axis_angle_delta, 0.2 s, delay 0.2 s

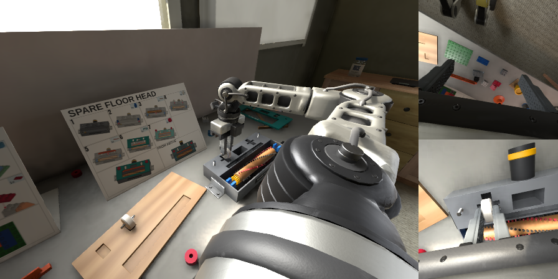R 269 -505 95, 0 1 -100, -29 -96 -1, 16. L 237 194 345, 0 0 -100, 0 100 0, 110. Base. Head -59 35. Camera 85 -76 456, 42 -71 -57, -86 -51 0

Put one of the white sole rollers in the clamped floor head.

right position: 0.0 0.0 -0.5; rotation: -0.61 -0.36 -0.71 0.7; gripper: 1.3
base: 0.0 0.0 0.0
